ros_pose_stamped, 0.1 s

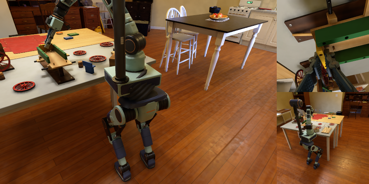R 458 426 969, -10 53 -84, -98 -19 -1, 11. Base. Camera -790 444 1320, 73 -43 -54, -49 -87 3
pose: {position: {x: 0.4578, y: 0.4259, z: 0.9689}, orientation: {x: -0.741, y: 0.609, z: 0.215, w: 0.182}}
gripper: {position: 0.0107}
base: {forward: 0.0000, left: 0.0000, turn_left: 0.000}

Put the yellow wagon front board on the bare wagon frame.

pose: {position: {x: 0.4575, y: 0.4259, z: 0.9681}, orientation: {x: -0.742, y: 0.609, z: 0.215, w: 0.181}}
gripper: {position: 0.0219}
